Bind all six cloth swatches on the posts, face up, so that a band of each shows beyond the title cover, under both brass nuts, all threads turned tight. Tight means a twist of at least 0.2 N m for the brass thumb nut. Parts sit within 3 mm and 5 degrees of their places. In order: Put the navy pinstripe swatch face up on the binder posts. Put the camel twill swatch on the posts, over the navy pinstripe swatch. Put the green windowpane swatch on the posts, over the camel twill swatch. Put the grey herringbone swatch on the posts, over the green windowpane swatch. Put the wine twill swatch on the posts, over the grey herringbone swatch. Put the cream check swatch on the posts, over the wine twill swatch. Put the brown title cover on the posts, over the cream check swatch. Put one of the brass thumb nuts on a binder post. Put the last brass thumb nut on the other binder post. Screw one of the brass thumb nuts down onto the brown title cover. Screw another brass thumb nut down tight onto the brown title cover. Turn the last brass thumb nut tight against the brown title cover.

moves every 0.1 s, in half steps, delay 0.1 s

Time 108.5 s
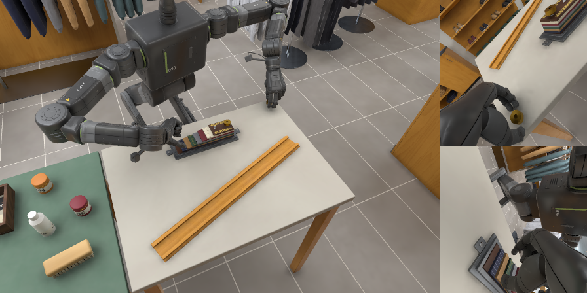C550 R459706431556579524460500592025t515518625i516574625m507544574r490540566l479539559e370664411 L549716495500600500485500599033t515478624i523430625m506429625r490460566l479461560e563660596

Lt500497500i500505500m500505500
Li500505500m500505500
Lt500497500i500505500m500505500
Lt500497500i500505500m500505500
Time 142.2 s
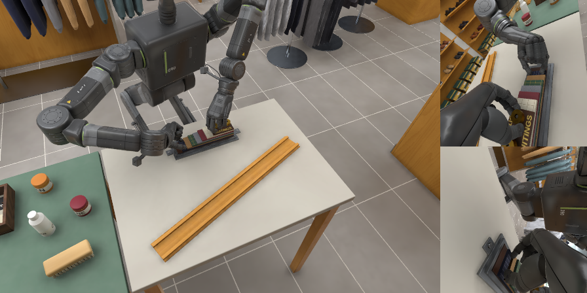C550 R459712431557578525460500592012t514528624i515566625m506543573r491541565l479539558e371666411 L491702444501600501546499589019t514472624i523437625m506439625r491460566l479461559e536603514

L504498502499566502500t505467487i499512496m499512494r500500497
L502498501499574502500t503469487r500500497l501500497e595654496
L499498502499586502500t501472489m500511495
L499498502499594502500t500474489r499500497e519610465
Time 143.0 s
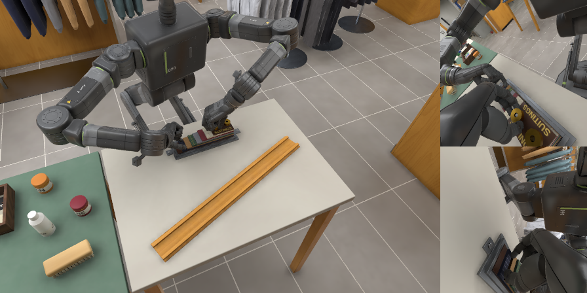C550 R459712431557578525460500592012t514528624i515566625m506543573r491541565l479539558e371666411 L491702444500600500600500490017t515469624i524435625m506438625r490460559l479461553e552647502

Ri500499500r499500499 L503500503500612500500t501478492l500499499
Rt501501500 L503498503500612500500t501478492i498513496m500511495r500499499l500499499e421506430
Rl500501499 L505498504500610500500
Rm500500499r500500499 L505498504499610497500t501477492r500498499l500499499e426494450
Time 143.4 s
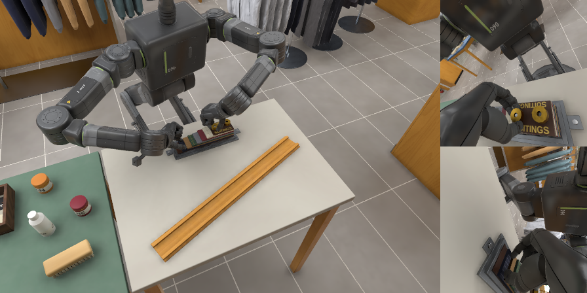C550 R459712431557578525460500592012t514528624i515566625m506543572r490541564l479539558e371666411 L491702444499600500564501423017t515468624i523435625m506438625r490459557l479460552e538650488

L505500504499610497500
Rt501500500 L505498504499610497500e439472470
L506498502501610498500e444454479
Rm500500501 L506498502501590498500e459452489
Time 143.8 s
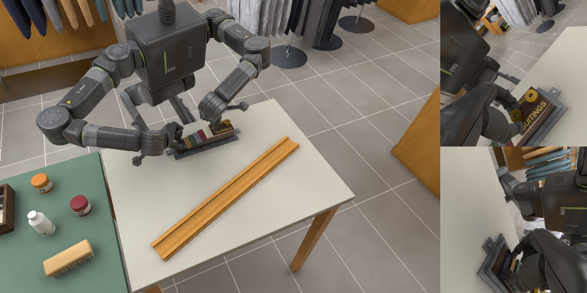C550 R460712432557578525460500592012t514528624i515566625m507543571r490541564l479540557e371666411 L491702444499600500493500400017t514469624i523435625m506438625r490458556l478459551e526645482

Rr500500501l500500501 L506498502501550498500
Rt501499500i500501500 Lt502479492i499512496l500499500
L507498503498502499500
hold
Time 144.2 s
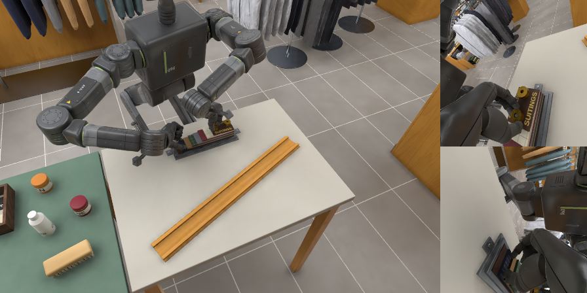C550 R460712432557578525460500592012t514528624i515566625m507543572r490541564l478540558e371666411 L491702444499600501462501408017t514469624i524436625m506438625r490458556l478458551e523642481

Rt501503500i501497500
Rt501507499i501493499m500500497r500500497l500500498 L506498500t501481494i498509497m499509496
Lt501493498i499504499m500503498
Rt501503499i501495499m500500497l501501498 L506498500499496497500t500501500i500499500m500499500
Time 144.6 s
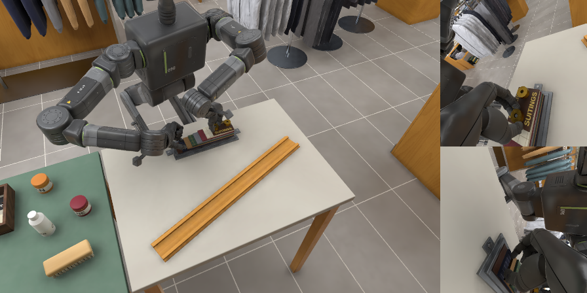C550 R460712432557578525460500592008t515531623i515565625m507543571r490541563l478540557e371666411 L491702444499600501461500408017t514469624i524436625m506438625r490457556l478458551e523642481

Rt501499500i501498499m500500497r500500497l501501498 L506498502499462497500t500501500
Rt500496501i500499500r500501498l501501498 L504498502498420499500t501501500i500498500m500498500e530538506
Rt500496501i501500500m500500499r500501499l500500499 L504500500498392499500t501501500i500497500m500498500
Rt500496501m500500501r500500501l500499501 L504500502500388500500t501504500i500495500m500495500r500500501l500501501
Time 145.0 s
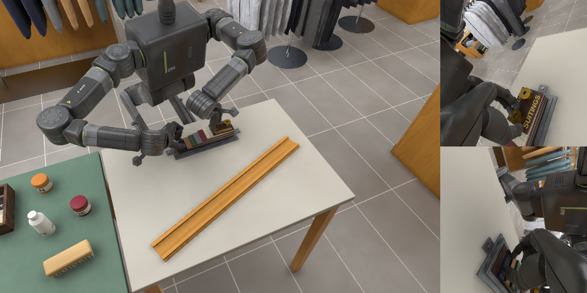C550 R460712432557578525460500592007t515532623i515565625m507543567r490541560l479541555e371666411 L491702444500600500495500400023t514472624i524434625m506435626r490457556l478458551e528648483

Rt500496501i500501500m500500503r500500502 L501500503500388500500t501506500i500495500m500494499r500500503l501502503e563512535
Rr500499502l500499502 L501500503500388500500i500498500r500501503l501503504
Rm499500503r500500502 L501498503500390500500t502504500m500498500r500502507l501502505e575494555
Rr500500502l501500502 L501498503499390502500t502503500
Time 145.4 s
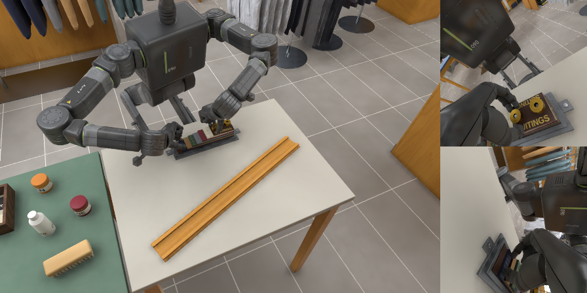C550 R460712432557578525460500592009t514530624i515566625m507543570r490541562l478540556e371666411 L492702444501600501567500426033t514477624i524430625m506429625r490458559l479460554e542649491

Rt501497501 L501498503498388499500r499500504e577484575
Rm500500502 L500498504498388499500t500499500r500500502l500500502
Rr500500501 L500498504500388500500r500500502e557460578
L501498503499392502500l500500502
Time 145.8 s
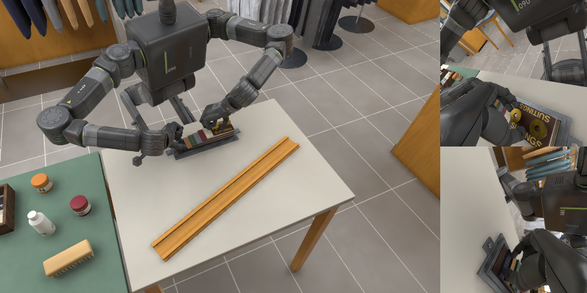C550 R460712432557578525460500592010t514530624i515566625m506543572r490541564l479540558e371666411 L492702444501600501600499494034t515479624i524430625m506429625r490459564l479461558e555644506

Ri500501501 L501498503497396501500e520420562
L498498504497400501500t500495499i500502500m500503499
Rl500500501 L498498504498412499500t500499500i500499500m500501500e457372525
L497498503498424499500i500499500
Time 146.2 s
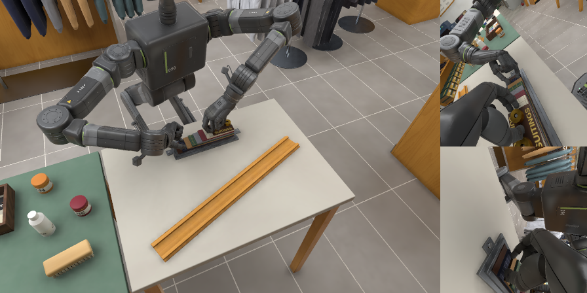C550 R460712432557578525460500592010t514529624i515566625m506543573r490541564l479540558e370666411 L492702444500600501579499561030t515475624i524431625m506429625r490459566l479461559e554625515

L499500502500430500500t500502501e369340493
L503500503499442502500
L507500503500466500500
Lm499505499
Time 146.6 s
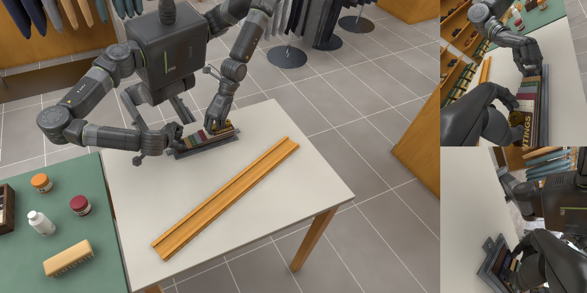C550 R460712431557578525460500592011t514528624i515566625m506543573r490541565l479540559e371666411 L491702444500600500546500589034t514476624i524430625m507425627r490459566l479461559e529599513

Lm498506498
Lm498507498
Lt500498500i500501500m498506498
Lt500495500i500506501m499504499
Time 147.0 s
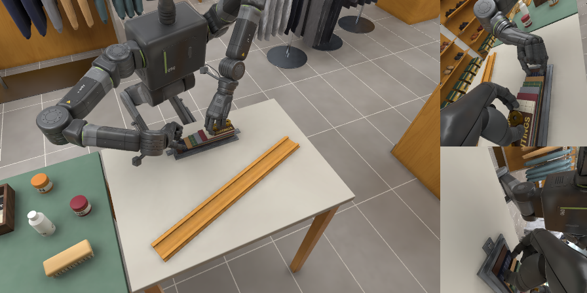C550 R459712431557578525460500592012t514528624i515566625m506543573r490541565l479540559e371666411 L491702444499600500544500590034t515476625i524430625m507425627r490459566l479461559e529599514

Li500510500m499503499
Lt500495500i500505500
Lt500497499i500502499
Lt501485496i499506498m499511497r500500499l500500499
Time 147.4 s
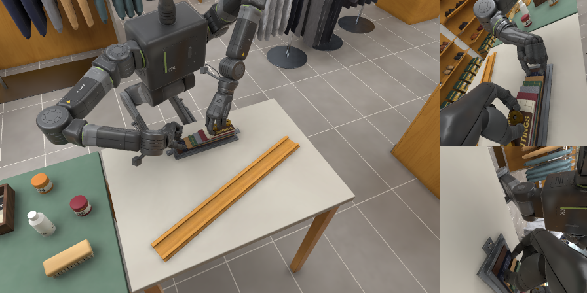C550 R459712431557578525460500592012t514527624i515566625m506543573r490541565l479540559e371666411 L491702445499600500544500590027t515473624i524437625m508423627r490459566l478461559e529599514

Lt502474491i498512496m498516495r500500497l501500497
L502502501501520498500t503469488i498514495m498519493e576552505
L502500501501546498500m498520493r500500497e648622514
L508500497500560500500r500500497l501499498
L509498495499570502500i498509497m499515495l501499498
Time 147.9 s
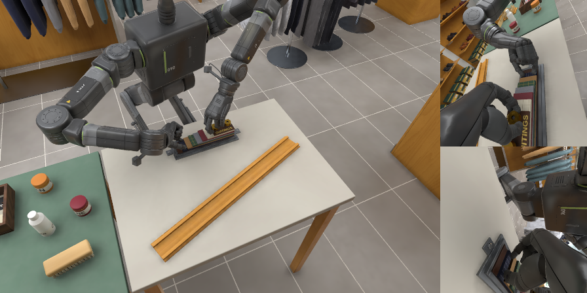C550 R459712432557579525460500592012t514527624i515566625m506543573r490541565l479540559e371666411 L491702445500600501565499576020t517469624i524441624m507428625r490459562l479461556e550617516

L506498496500580500500i498511496r500500497l500500498e563640485
L504498495499588502500t498474490l500500498
L502498494499598502500i498514495m500506498r499500497l500500498e498594452
L502498496499606502500t496475489l500499498
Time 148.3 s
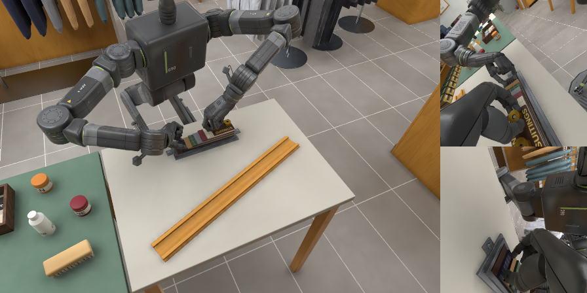C550 R460712432557578525460500592012t514527624i515566625m506543573r490541565l479540559e371666411 L492702445501600501596499527016t520468624i524439625m506435623r490460559l479460553e558641511

L502498496499612502500r500499498e453552424
L500498496499612502500l500499499
L499498497501612503500e428522423
L499498497501612503500t495476490m500507497r499499499l500499499
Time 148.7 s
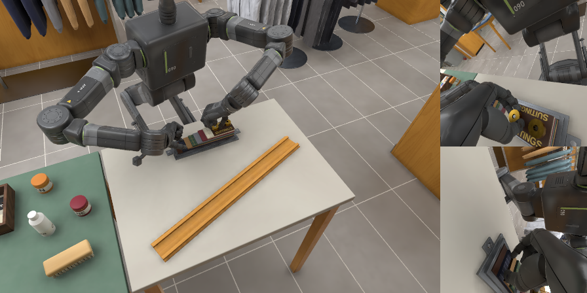C550 R460712432557579525460500592012t514527624i515567625m506543573r490541565l479540559e371666411 L492702445501600500588499453015t520467623i524439625m506435623r490459557l479459552e547649496

L496498498499614502500e418506431
L496498500499614502500
L496498500500614500500t493476490r500499499e425494451
L496498500502612501500e431484463
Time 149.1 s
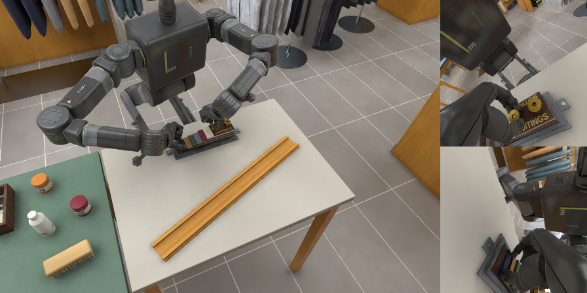C550 R459712431557578525460500592012t514528624i515567625m506543573r490541565l479540559e371666411 L493702444501600500530499405014t520466623i524440624m506435623r490458556l478458551e533649485

L495498502501614503500e440464473
L494498504501606503500t491479491i497511496m500509497e452454485
L493498506502570501500
L493496506504532502500
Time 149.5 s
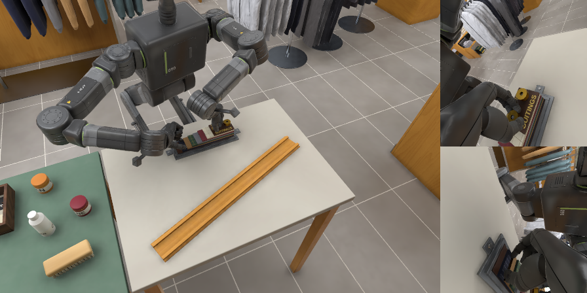C550 R459712431557578525460500592012t513528624i515568626m506543573r490541565l479540559e370666411 L493703444501600499466500406010t519463622i523443624m506433624r490457556l478458551e524642482

L493496506503510503500t491479491i498512496m500514495
hold
hold
Lt496490496i500501499m500507497
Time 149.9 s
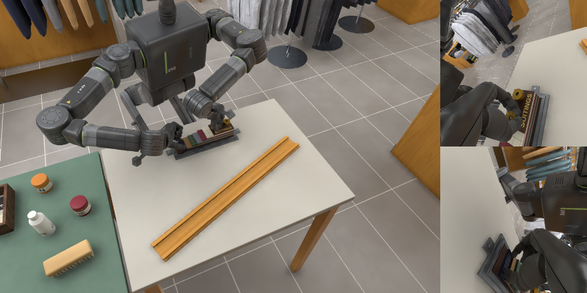C550 R459712431557578525460500592012t513529624i515568626m506543573r490541565l479540559e370666411 L493702444501600499462500407006t518462622i522449622m507434624r490457556l478458551e524642482

L491498507503496503500t501501500i501495501m499500500
L491498507501462503500t501502500i500494501m500499500
L491498507501422503500t500502500i500494501m500499500e526542504
L492498508500400504500t499502500i500494501m500500499e543546511
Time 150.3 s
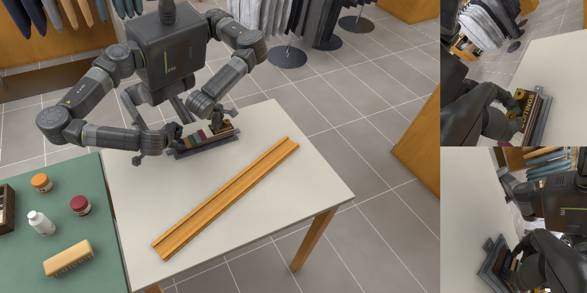C550 R459712431557578525460500592012t512529624i515568626m506543573r490541565l479540559e370666411 L493702444502600499487499401011t519464622i523446622m507429625r490457556l478458551e526645482

L491500507501394507500t500503500i500493501m499500499e552532521
L491498505500394504500t498509501i500488502m499496500r500500503l500501503e560514533
L490498504500394504500t497511501i500486502m499495501r500501504e567510543
L488498504500394504500i500483502m500495501r500502507l501502506e570506551
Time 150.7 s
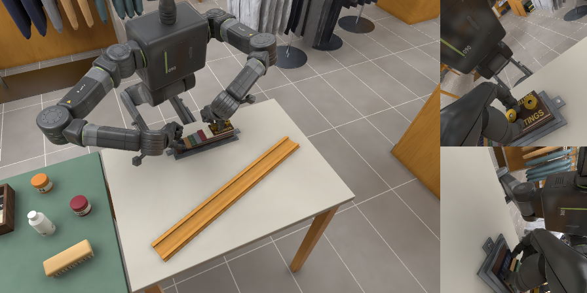C550 R459712431557578525460500592012t514528624i515567625m506543573r490541565l479540559e370666411 L492703444501600500558499418027t518472623i524434624m506426624r490458558l478459553e538649489

L497498503501400503500t498505501i500489501m500496501e569500557
L501498503501434503500i500493501m500497501r500500504l500500503
Lm500499501r500500502l500500502
L499498502499496502500t499500500m500502500r500500503l500500503
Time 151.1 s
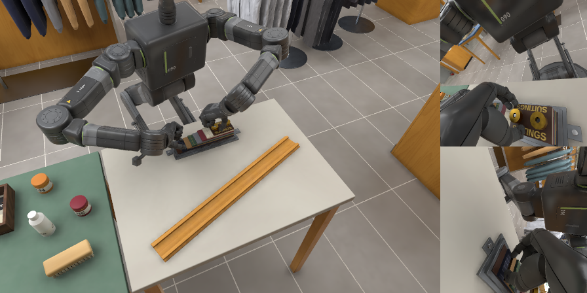C550 R459712432557578525460500592012t514527624i515567625m506543573r490541565l479540559e370666411 L492702444501600501589500454039t516477624i524423626m506422626r490459564l478460557e547648496

Li500505500m500505500r500501502
Lm500506500
Lt500494500i500511500m500510500
Lt500490500i500513499m500513499
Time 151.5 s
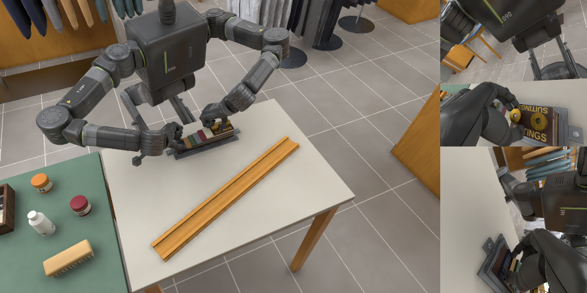C550 R459712431557578525460500592012t514528624i515567625m506543573r490541565l479540559e370666411 L491702444500600501589500454032t515476624i524428626m506429626r490460566l478461560e547648496

Lt501492498i500506498m500504498r500500499l501500499
L502500501t501491498i499504499m500504498r500500498l501500498
Lt501490497i499505499m500506498r500500497l500500497
Lt500490498i499507499m500508498r500500497
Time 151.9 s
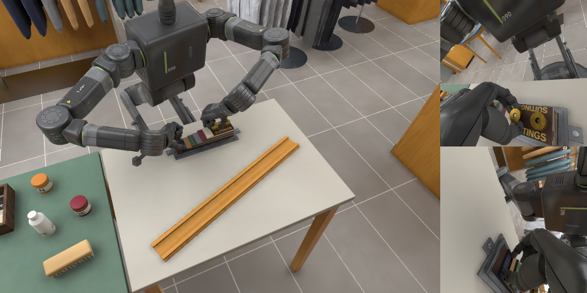C550 R459712431557578525460500592012t514528624i515567625m506543573r490541565l479540559e371666411 L492702444500600501589500454020t516469623i523434625m506434625r490460564l479460558e547648496

Lt500490497i499508498r500500497l500500498
Lt501488497m500508497l501499498
L502498501500522500500t501487496i499508498r500499498l501499498
L502498501500560500500t501486496m500509497l500499498e457504463
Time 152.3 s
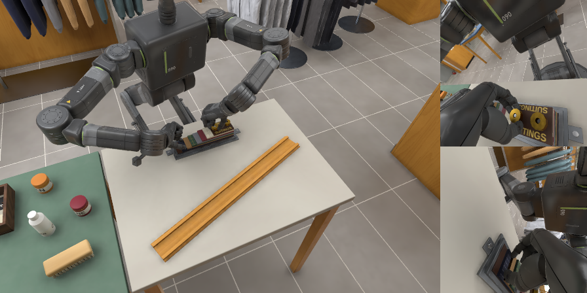C550 R459712431557578525460500592012t514528624i515567625m506543573r490541565l479540559e371666411 L492702444500600501586500450019t516468624i524435625m506434625r490460561l479460555e546649495

L501498503500592500500t501485496i499509498r500499498
L501498503500606500500t499485495i499510497m500510496l500500499e425498445
L501500503500608500500t496484495r500499499l500500499
L501500503498606499500t494483494i498511497r500499499e437490463
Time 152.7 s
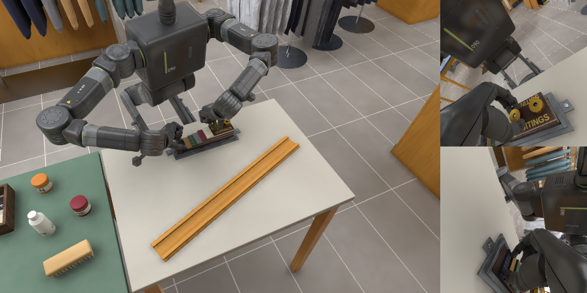C550 R459712431557578525460500592012t514528624i515567625m506543573r490541565l479540559e371666411 L492702444500600500535500406017t521468624i524436625m506436625r490459559l478459554e533649485

L501498503500604500500t493482493m500509496e444474474
L501498503500606500500t492481492m500510496l500500499e450456484
L501498503500584500500t491479492i499509497m500511496r500500499e462460488
L497498503500546500500t492480492m500513495
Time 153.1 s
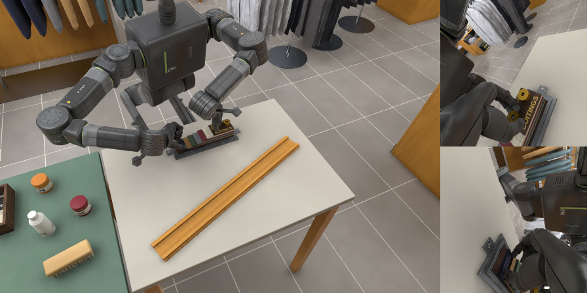C550 R459712431557578525460500592012t514528624i515567625m506543573r490541565l479540559e371666411 L492702444500600500468500405014t521466623i523440624m506436625r490458559l478459553e524643482

Lt492479492r500499499
Lt491478491m500513495r499499499l501499499
hold
Lt494483493i499505498m500511495r500500499l500500499
Lt497494498i500501499m501504498r501500500l500501500
L496498505499492502500t500501500i500499500m501500500l500501501
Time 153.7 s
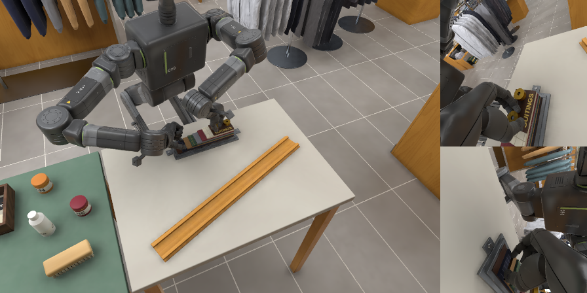C550 R459712431557578525460500592012t514528624i515567625m506543573r490541565l479540559e371666411 L492702444501600501461501408013t521466623i523441624m505435625r490457557l478459552e523642482

L494498504499454502500t500502500i500498500m500499500
L496498505499410502500t499502500i500498500m500498500e534544507
L497500503499386502500t499502500i500498500m500498500
L499500502499380502500t498505500i500495500m500495500r500501501l500500501
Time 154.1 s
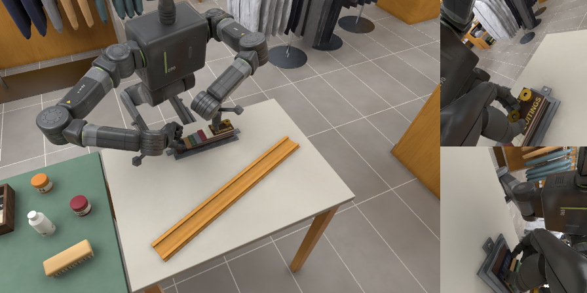C550 R459712431557578525460500592012t514528624i515567625m506543573r490541565l479540559e371666411 L492702444501600500512500401020t522469624i524437624m506432625r491457557l478459553e529648483

L499498502499382502500t496507501i500493501m500495500r499502504l500500503e570510540
L499498502500382500500t495506501i499493501m501495500r499501504
L501498503500382500500i500496501l500500503e582496564
L501498503499390502500t497502500i500499500m500501500r500500502
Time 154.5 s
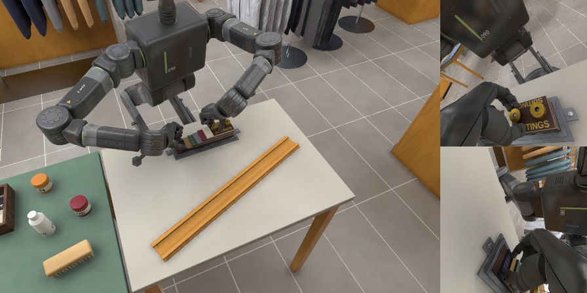C550 R459712431557578525460500592012t514528624i515567625m506543573r490541565l479540559e371666411 L491702444501600501581500442033t516476624i524429625m506427625r490459561l478460556e544649493

L503498503499428502500t498502500i500501500m500503500r500500502l500500502
Lr500500502
Lt499501500r500500502
Lr500500502l501500501
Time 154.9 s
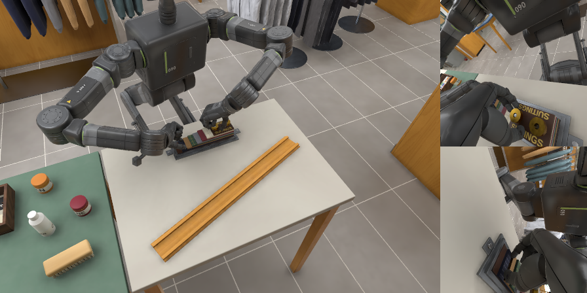C550 R459712431557578525460500592012t514528624i515567625m506543573r490541565l479540559e370666411 L492702444500600501595500470033t515477624i524430625m506430625r490459564l478460558e551649500

Lt500499500
hold
Lr500501501l500501501
L501500503
Lt501500500
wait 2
L498500504t501495500i500505500m500505500
L496500505i500510500m500510500e498492499
